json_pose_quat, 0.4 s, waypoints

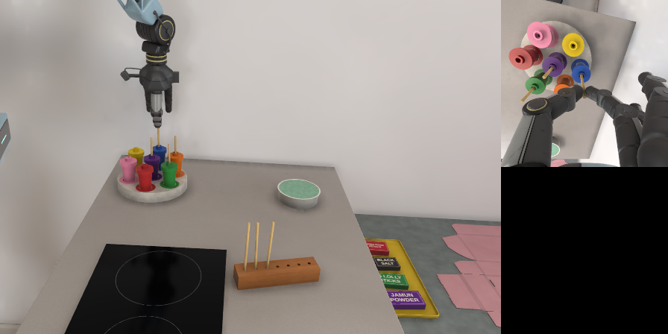R 565 343 199, 1 8 -100, 14 99 8, 1, tips 0 -14 175, 30 94 176, 0 10 178, -30 95 176. Camera 452 -1009 687, 27 86 -43, 96 -27 7
{"arm": {"position": [0.565, 0.343, 0.199], "rotation": [0.002, 0.070, 0.997, 0.039], "gripper": 0.001, "thumb": [0.000, -0.014, 0.175], "index": [0.030, 0.094, 0.176], "middle": [0.000, 0.010, 0.178], "ring": [-0.030, 0.095, 0.176]}}

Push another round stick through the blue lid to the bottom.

{"arm": {"position": [0.565, 0.343, 0.161], "rotation": [0.004, 0.069, 0.997, 0.040], "gripper": 0.000, "thumb": [0.000, -0.006, 0.173], "index": [0.030, 0.095, 0.176], "middle": [0.000, -0.001, 0.173], "ring": [-0.030, 0.094, 0.177]}}
